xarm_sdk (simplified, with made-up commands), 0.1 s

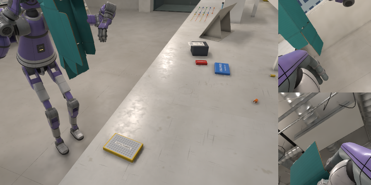R 465 -63 1397, 5 98 17, 39 -18 90, 0, tips 17 40 124, 21 53 126, 4 49 124, -11 43 120. L 367 332 1055, 4 -8 -100, -47 88 -9, 40, tips 15 -19 124, 21 -74 125, 4 -74 125, -12 -75 122. Base. Camera 1517 -392 1479, -62 56 -55, 68 73 -2
right.set_servo_cartesian([464.8, -62.6, 1397.1, 79.1, -23.4, -178.3])
right.set_gripper_position(0)
right.move_thumb(16.6, 40.0, 123.5)
right.move_index(21.2, 53.2, 125.7)
right.move_middle(3.8, 48.6, 123.9)
right.move_ring(-10.8, 43.5, 119.7)
left.set_servo_cartesian([366.9, 331.7, 1054.5, -175.1, 0.0, -151.9])
left.set_gripper_position(351)
left.move_thumb(15.0, -19.2, 124.0)
left.move_index(21.0, -73.9, 125.3)
left.move_middle(4.5, -73.8, 125.0)
left.move_ring(-12.3, -75.0, 121.7)
base.move(0.0, 0.0, 0.0)

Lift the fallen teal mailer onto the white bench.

right.set_servo_cartesian([467.9, -62.3, 1396.0, 79.0, -23.3, -178.3])
right.move_thumb(12.5, 75.1, 103.5)
right.move_index(17.9, 24.3, 108.7)
right.move_middle(4.5, 42.9, 120.9)
right.move_ring(-10.2, 38.6, 117.0)
left.set_servo_cartesian([369.1, 331.8, 1053.7, -175.2, -0.2, -151.9])
left.set_gripper_position(347)
left.move_thumb(15.1, -19.1, 123.9)
left.move_index(21.0, -74.0, 125.2)
left.move_middle(4.5, -74.2, 125.1)
left.move_ring(-12.4, -74.6, 121.7)
base.move(22.2, -1.1, 1.5)
